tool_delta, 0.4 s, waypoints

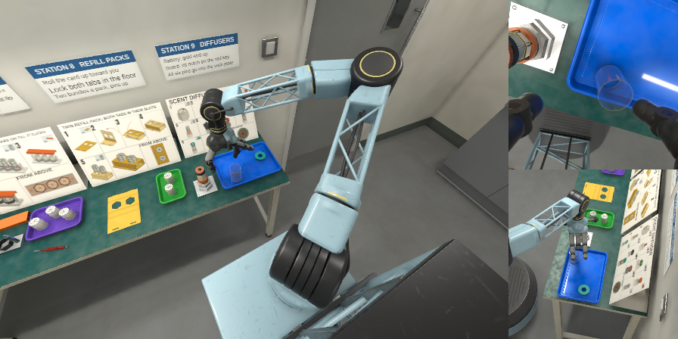R -124 688 591, 2 100 1, 76 -3 65, 94, tips 0 -65 176, 30 123 158, 0 52 178, -30 124 157. Camera 845, 0 79 62, 100 0 0

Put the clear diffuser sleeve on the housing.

R485533524500500499477t500514500i500502498m500489500r500500500
